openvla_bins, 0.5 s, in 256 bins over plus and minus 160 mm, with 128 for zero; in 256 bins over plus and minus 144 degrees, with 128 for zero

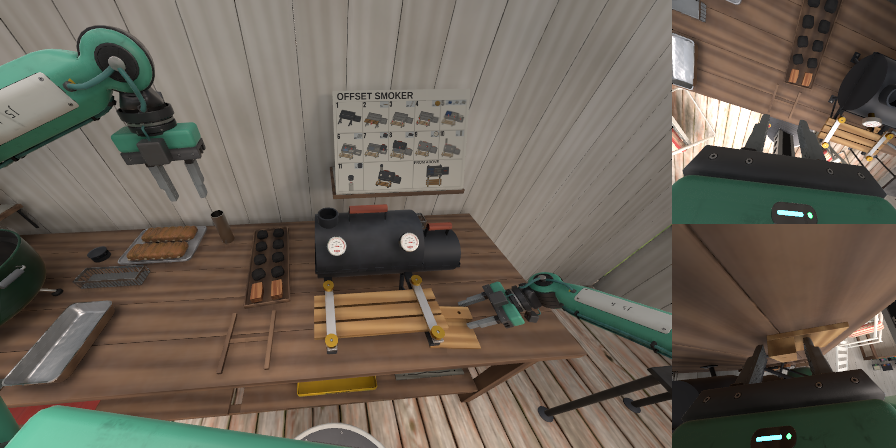R 396 272 675, -76 48 44, -2 66 -76, 56. L -290 -62 437, 0 76 65, 97 -15 18, 42. Base. Head 6 41. Camera 674, 0 -75 -66

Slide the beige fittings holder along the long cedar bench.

128 128 128 128 128 128 0 128 128 128 128 128 128 97 128 128 128 128 128
